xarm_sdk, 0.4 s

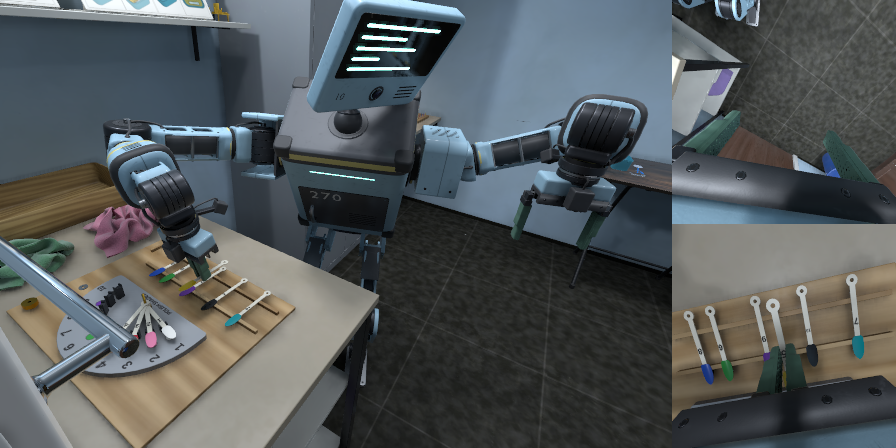R 479 -248 71, -19 8 -98, 37 93 1, 7. L 391 436 231, 0 0 -100, 0 100 0, 110. Base. Camera 1006 107 548, -86 -12 -50, -17 98 7
right.set_servo_cartesian([479.1, -247.7, 70.5, 179.5, -12.0, 158.6])
right.set_gripper_position(52)
left.set_servo_cartesian([391.2, 436.1, 230.7, -180.0, 0.0, -180.0])
left.set_gripper_position(850)
base.move(0.0, 0.0, 0.0)

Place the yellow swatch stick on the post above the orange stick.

right.set_servo_cartesian([564.3, -307.6, 85.5, 179.9, -12.3, 163.3])
right.set_gripper_position(0)
left.set_servo_cartesian([391.4, 435.9, 230.7, -180.0, 0.0, -180.0])
